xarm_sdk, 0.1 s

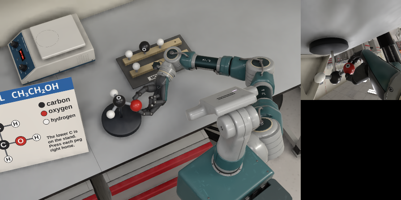R 508 -45 108, 5 98 17, -68 16 -71, 34, tips 14 23 124, 24 73 126, 6 72 125, -10 43 56, -22 42 51. Camera -275 477 1528, 45 -33 -83, -61 -79 -1
arm.set_servo_cartesian([507.7, -45.4, 108.5, -76.8, 42.8, 6.2])
arm.set_gripper_position(303)
arm.move_thumb(13.8, 23.1, 123.8)
arm.move_index(24.0, 72.5, 125.7)
arm.move_middle(6.0, 72.2, 125.3)
arm.move_ring(-9.9, 43.1, 56.2)
arm.move_little(-22.3, 41.9, 50.7)

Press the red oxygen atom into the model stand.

arm.set_servo_cartesian([508.3, -43.4, 108.5, -76.4, 42.4, 6.1])
arm.set_gripper_position(173)
arm.move_thumb(18.6, 52.4, 114.3)
arm.move_index(21.5, 53.1, 120.2)
arm.move_middle(5.5, 53.7, 118.8)
arm.move_ring(-10.0, 43.2, 56.1)
arm.move_little(-22.0, 41.9, 50.5)
